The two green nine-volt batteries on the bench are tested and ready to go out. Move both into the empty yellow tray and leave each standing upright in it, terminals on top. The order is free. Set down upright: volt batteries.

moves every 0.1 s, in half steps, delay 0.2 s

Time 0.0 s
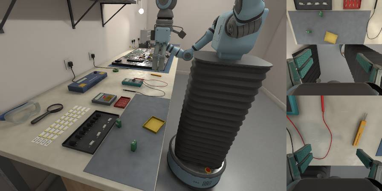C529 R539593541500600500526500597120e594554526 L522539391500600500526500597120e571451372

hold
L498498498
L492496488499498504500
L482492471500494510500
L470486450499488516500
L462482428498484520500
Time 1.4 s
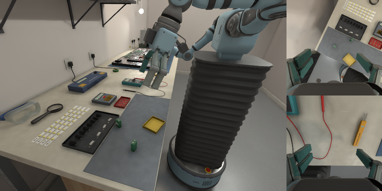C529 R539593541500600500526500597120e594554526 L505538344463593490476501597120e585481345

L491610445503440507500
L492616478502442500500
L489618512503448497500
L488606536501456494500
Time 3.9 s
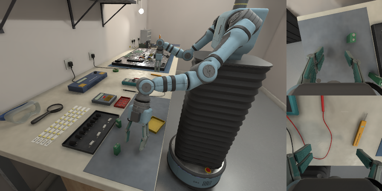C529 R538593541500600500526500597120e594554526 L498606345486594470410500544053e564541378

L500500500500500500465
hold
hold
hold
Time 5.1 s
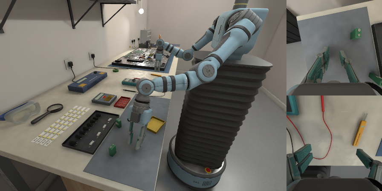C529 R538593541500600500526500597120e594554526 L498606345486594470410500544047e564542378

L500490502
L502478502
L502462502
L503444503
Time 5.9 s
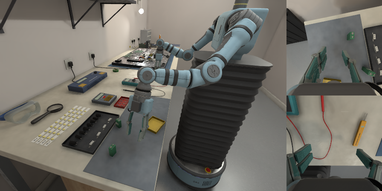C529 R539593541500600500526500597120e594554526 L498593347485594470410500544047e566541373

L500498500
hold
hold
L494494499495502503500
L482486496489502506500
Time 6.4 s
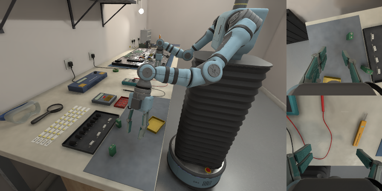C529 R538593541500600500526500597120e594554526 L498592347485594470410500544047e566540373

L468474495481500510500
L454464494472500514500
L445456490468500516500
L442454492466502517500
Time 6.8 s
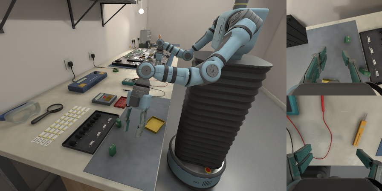C529 R539593541500600500526500597120e594554526 L494589346481591463411500545047e565541375

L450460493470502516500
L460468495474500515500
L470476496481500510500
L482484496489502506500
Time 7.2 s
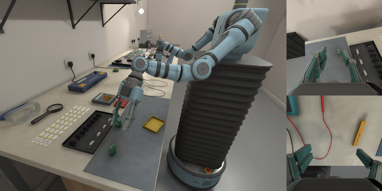C529 R538593541500600500526500597120e594554526 L483580344472578444411500545047e559540383

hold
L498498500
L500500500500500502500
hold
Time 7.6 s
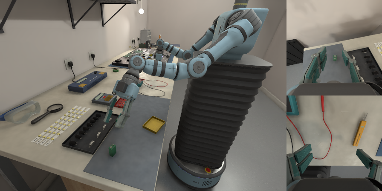C529 R538593541500600500526500597120e594554526 L479577343468571437411501546047e557539386

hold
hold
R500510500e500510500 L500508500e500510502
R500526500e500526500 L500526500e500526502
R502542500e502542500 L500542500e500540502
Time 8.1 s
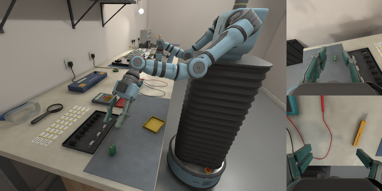C529 R538593541500600500526500597120e594554526 L479577343468571437411500546047e557540386

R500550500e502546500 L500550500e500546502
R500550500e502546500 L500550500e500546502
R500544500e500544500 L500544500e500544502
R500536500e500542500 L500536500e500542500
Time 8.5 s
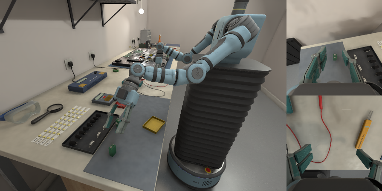C529 R539601541500600500526500597120e594562526 L479585343468571437411500546047e557547386

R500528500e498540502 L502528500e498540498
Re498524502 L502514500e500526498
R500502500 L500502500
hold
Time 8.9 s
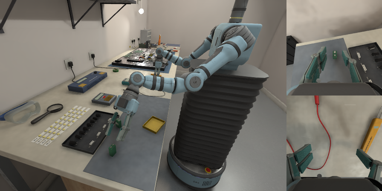C529 R539610541500600500526500597120e594571526 L479594343468571437411500546047e557556386

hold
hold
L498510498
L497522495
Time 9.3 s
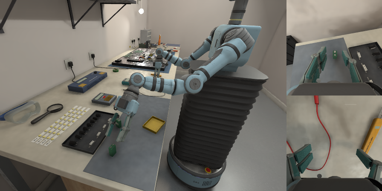C529 R538610541500600500526500597120e594572526 L479594343468571437411500546047e557557386

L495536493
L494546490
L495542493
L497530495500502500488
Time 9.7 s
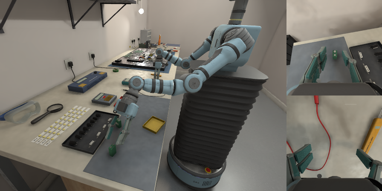C529 R538610541500600500526500597120e594572526 L478599342468571437411500546047e556557387

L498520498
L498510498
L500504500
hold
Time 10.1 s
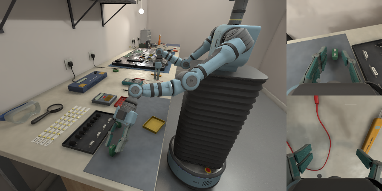C529 R538610541500600500526500597120e594572526 L477606341468571437411500546039e554555389

hold
L500500500500500500465
hold
hold
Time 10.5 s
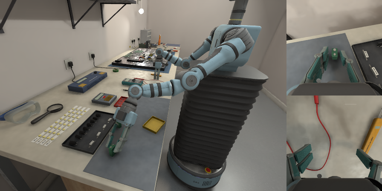C529 R538610541500600500526500597120e594572526 L477606341467571437411500546035e554554389

hold
hold
hold
L502492500
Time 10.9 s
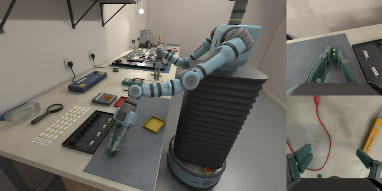C529 R538610541500600500526500597120e594572526 L477606341467571437411500546016e554554389

L503480505
L510464512
L520450523
L533450536
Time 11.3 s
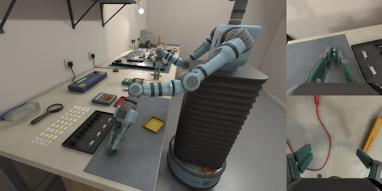C529 R538610541500600500526500597120e594572526 L477603342467571437411500546016e555555388

L547456549500502500500
L559468560500504498500
L568478566500504498500
L571488571500502498500
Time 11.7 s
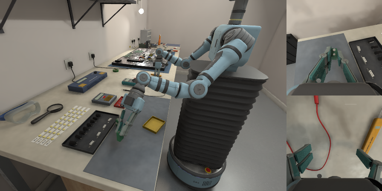C529 R538610541500600500526500597120e594572526 L486593351465570438412499548016e563563384

L572494573500502498500
L573498571500502498500
L575500571500504498500
L575504571
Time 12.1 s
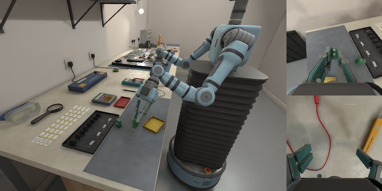C529 R538610541500600500526500597120e594572526 L501590366463570439414499552016e574572385

L573510571501502496500
L571518571500504498500
L566526563
L548536545498502498500
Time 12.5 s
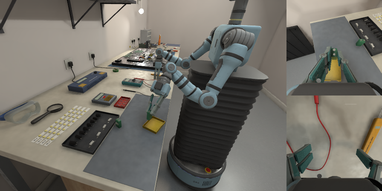C529 R538610541500600500526500597120e594572526 L519592384460571441417499555016e589584399

L529546527
L512540509
L504528501
L500512498
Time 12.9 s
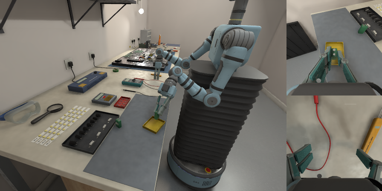C529 R539610541500600500526500597120e594572526 L526600390461570441417501556016e598587408

hold
hold
hold
L500506500
L498514500
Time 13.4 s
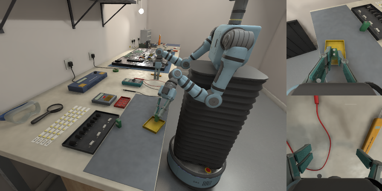C529 R538610541500600500526500597120e594572526 L526602390460571441417500556016e600588408

L498516502502502500500
L500514502
L500512500
L500506500
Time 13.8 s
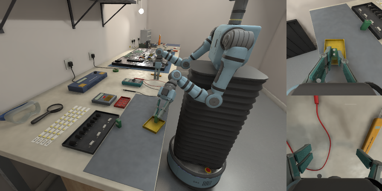C529 R538610541500600500526500597120e594572526 L525604390460571442417500556016e601588407

hold
L500502502500500500500
hold
L500502500
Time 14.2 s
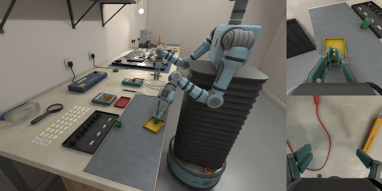C529 R539610541500600500526500597120e594572526 L525606390460571442418500557016e602588407

L500502500502500500516
hold
L500498498500500500500
hold
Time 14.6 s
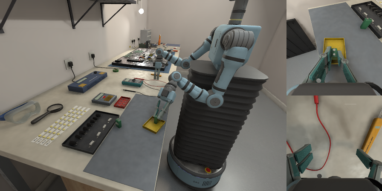C529 R539610541500600500526500597120e594572526 L525606390460571442418500557018e602588407

L500498500
hold
hold
L502486502
L501472506
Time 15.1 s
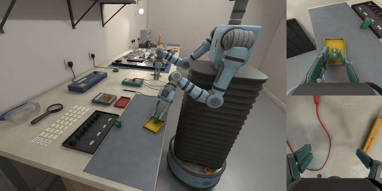C529 R539610541500600500526500597120e594572526 L525606390460571442418500557032e602588407

L494456509500502498500
L477448509503504495500
L444458502506506491500
L413472496509510486524
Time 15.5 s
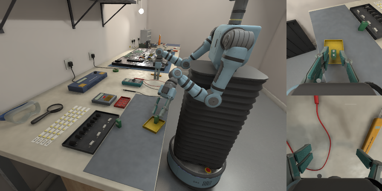C529 R539610541500600500526500597120e594572526 L525600391460571443418500557032e599587409

L399484486514510485500
L396492480518510483500
L397494474520510484500
L400494472521508486500
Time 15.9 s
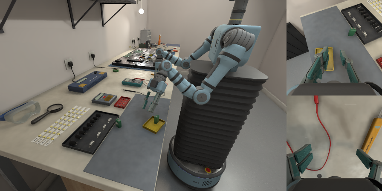C529 R538610541500600500526500597120e594572526 L509594391464578450422504562040e578580404

L410496470523506489500
L422498471523504489500
L440500477518502492500
L459502483513500497500
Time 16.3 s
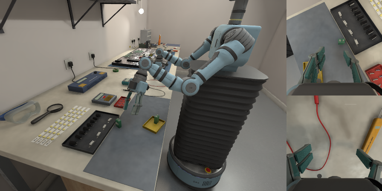C529 R539610541500600500526500597120e594572526 L487593385473589464425504566056e558564398

L475506491508500500500
L489508496506502501500
L497506497
hold
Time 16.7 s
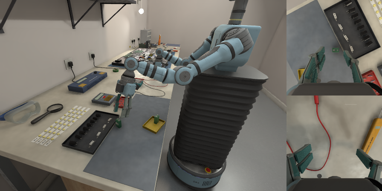C529 R538610541500600500526500597120e594572526 L478594381479594473425502566056e549551398

hold
hold
L498508500
L497518497500498502500
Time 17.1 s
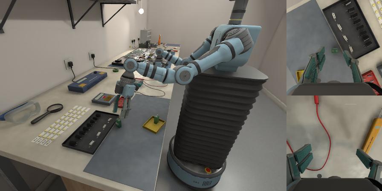C529 R538610541500600500526500597120e594572526 L477595380478594475426500567056e549551397

L497530497
L497538497
L497536497
L497530497500500502488
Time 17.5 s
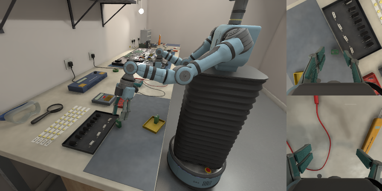C529 R538610541500600500526500597120e594572526 L476600380477594474425500566056e549551398

L498522500
L500512500
hold
hold
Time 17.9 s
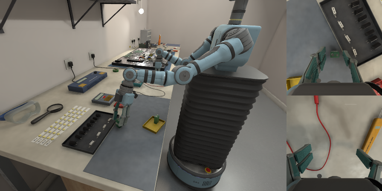C529 R538610541500600500526500597120e594572526 L476606379477594474425500566045e549552398

L500500500500500500460
L500500500500500500460
L500500500500500500463
hold
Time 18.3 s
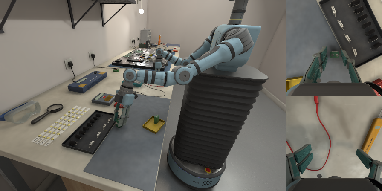C529 R538610541500600500526500597120e594572526 L476606379477594474425500566036e549552398

hold
hold
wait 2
L502488502
L503474503
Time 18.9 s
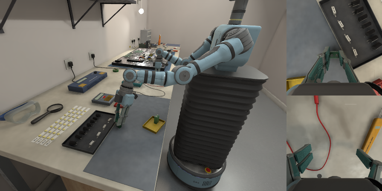C529 R538610541500600500526500597120e594572526 L476606379477594474425500566025e549552398

L514456503500502500500
L526444504500506498500
L545448501500510498500
L562458499500514498500
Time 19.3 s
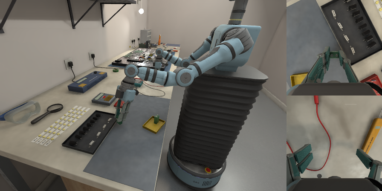C529 R538610541500600500526500597120e594572526 L478597380475594475427499568025e552555396

L576472498500520498500
L587484496501524496500
L595496494499526494500
L597504494499526494500
